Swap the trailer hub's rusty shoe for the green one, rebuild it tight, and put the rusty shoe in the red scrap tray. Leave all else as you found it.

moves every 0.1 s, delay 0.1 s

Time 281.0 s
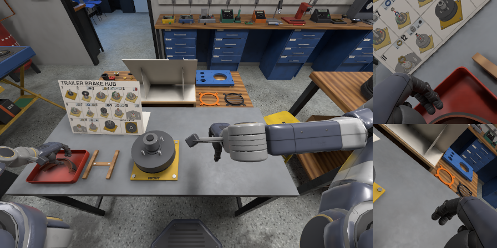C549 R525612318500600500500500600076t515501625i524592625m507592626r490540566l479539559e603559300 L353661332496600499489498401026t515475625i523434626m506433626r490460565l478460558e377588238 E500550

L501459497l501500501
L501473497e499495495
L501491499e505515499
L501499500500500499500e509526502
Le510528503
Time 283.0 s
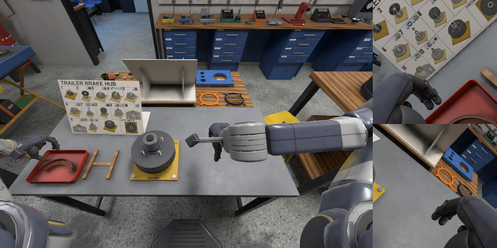C550 R525612317500600500500500600076t515501625i524592625m507592626r490540566l479539559e603559300 L353640326496600499489499401048t515484625i523422626m506421626r490460566l479460559e396617249 E500550

L501471461
L501473460
L501478466
L501483474
L501490484
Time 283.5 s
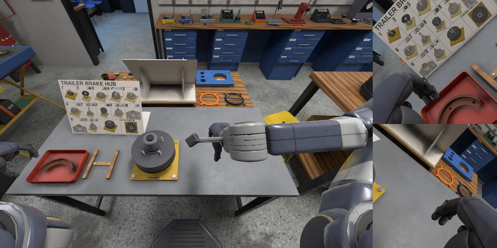C549 R525612318500600500500500600076t515501625i524592625m507592626r490540566l479539559e603559300 L352625306496600499489499401060t515491625i523416626m506416626r490460566l479460559e395616240 E500550

L501495493
hold
hold
hold
hold
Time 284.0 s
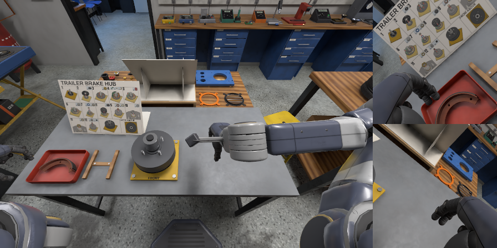C549 R525612318500600500500500600076t515501625i524592625m507592626r490540566l479539559e603559300 L353624304497600499489498401060t515491625i523416626m506416626r490460566l479460559e395616240 E500550

hold
hold
hold
hold
hold
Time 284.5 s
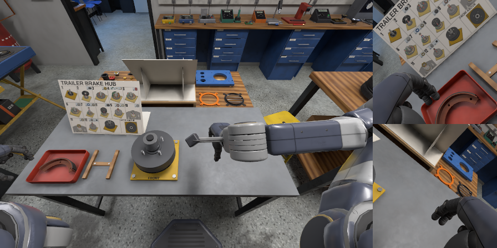C549 R525612318500600500500500600076t515501625i524592625m507592626r490540566l479539559e603559300 L352624305497600499489498401060t515491625i523416626m506416626r490460566l479460559e395616240 E500550

done
